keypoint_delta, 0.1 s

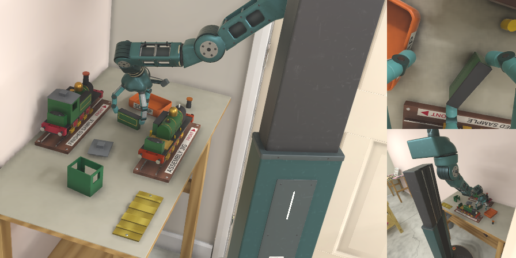R -77 971 1647, 0 100 0, -53 0 -85, 103, tips 0 -62 152, 51 29 153, -51 29 153. Base. Camera 1013, 7 52 85, 99 -12 0

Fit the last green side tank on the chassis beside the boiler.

R500500500491500485510500515t500498500i493496500m507496500 B500500500
